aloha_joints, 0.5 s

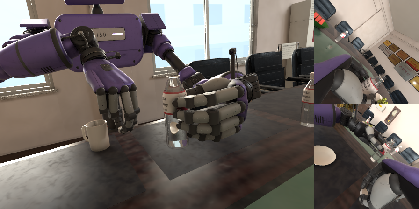R joints 75 31 -74 114 44 -84 57, 735 -72 98, 1 -3 -100, 94 34 0, 20, tips 26 56 217, 41 101 219, 11 105 219, -18 75 99, -39 73 89. L joints 50 12 -21 61 105 -55 14, 960 34 207, -23 -97 -1, -97 23 1, 53, tips 27 -42 217, 36 -121 219, 6 -121 219, -22 -121 213, -48 -120 191. Torso joints 381. Camera 1380 -196 334, -89 36 -26, 40 91 -9
[0.880, 0.206, -0.373, 1.063, 1.826, -0.952, 0.248, 0.31, 0.027, -0.042, 0.217, 0.036, -0.121, 0.219, 0.006, -0.121, 0.219, -0.022, -0.121, 0.213, -0.048, -0.120, 0.191, 1.316, 0.535, -1.287, 1.992, 0.768, -1.458, 1.002, 0.12, 0.026, 0.056, 0.217, 0.041, 0.101, 0.219, 0.011, 0.105, 0.219, -0.018, 0.075, 0.099, -0.039, 0.073, 0.089, 0.381]

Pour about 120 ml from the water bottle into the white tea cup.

[0.751, 0.327, -0.474, 1.511, 1.592, -0.671, 0.663, 0.23, 0.028, -0.070, 0.210, 0.036, -0.105, 0.216, 0.007, -0.114, 0.217, -0.022, -0.118, 0.213, -0.048, -0.119, 0.191, 1.327, 0.759, -1.209, 1.887, 1.147, -1.151, 0.377, 0.03, 0.029, 0.085, 0.208, 0.038, 0.088, 0.214, 0.010, 0.091, 0.213, -0.018, 0.075, 0.098, -0.038, 0.072, 0.090, 0.381]
